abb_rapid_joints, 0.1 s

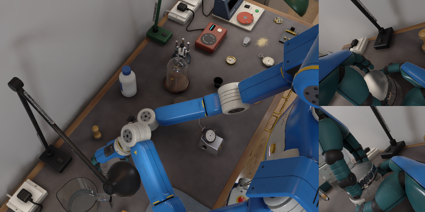R joints 36 -1 -23 44 99 -37 -15, 619 154 29, -22 92 -31, 97 23 0, 71, tips 14 7 125, 24 93 127, 6 93 125. L joints 38 25 -36 92 7 -97 75, 627 153 76, 0 -2 -100, -81 -58 1, 85, tips 15 3 124, 24 -96 125, 7 -96 125. Torso joints 606. Camera 271 595 1309, 19 -50 -85, -94 -34 -1
T_ROB_R: MoveAbsJ [36.5,-1.1,-23.0,44.2,99.3,-37.2,-14.7], vmax, fine, tool0;
T_ROB_R: g_MoveTo 71.2;
T_ROB_R: Set_thumb [14.5,6.7,124.9];
T_ROB_R: Set_index [23.5,93.3,126.9];
T_ROB_R: Set_middle [6.5,92.6,125.3];
T_ROB_L: MoveAbsJ [37.5,25.0,-35.8,92.0,7.0,-96.7,74.7], vmax, fine, tool0;
T_ROB_L: g_MoveTo 84.6;
T_ROB_L: Set_thumb [15.2,3.3,124.0];
T_ROB_L: Set_index [24.0,-96.3,125.0];
T_ROB_L: Set_middle [6.5,-96.4,125.2];
Set_torso [605.7];

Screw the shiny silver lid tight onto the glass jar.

T_ROB_R: MoveAbsJ [36.4,-1.1,-23.0,44.3,99.3,-37.2,-14.7], vmax, fine, tool0;
T_ROB_R: g_MoveTo 56.6;
T_ROB_R: Set_thumb [17.0,48.7,116.8];
T_ROB_R: Set_index [22.7,77.2,127.9];
T_ROB_R: Set_middle [5.8,66.1,121.1];
T_ROB_L: MoveAbsJ [39.8,19.6,-34.7,86.1,1.4,-105.2,85.0], vmax, fine, tool0;
T_ROB_L: g_MoveTo 60.7;
T_ROB_L: Set_thumb [15.2,-9.7,124.0];
T_ROB_L: Set_index [24.0,-83.3,125.0];
T_ROB_L: Set_middle [6.5,-84.4,125.2];
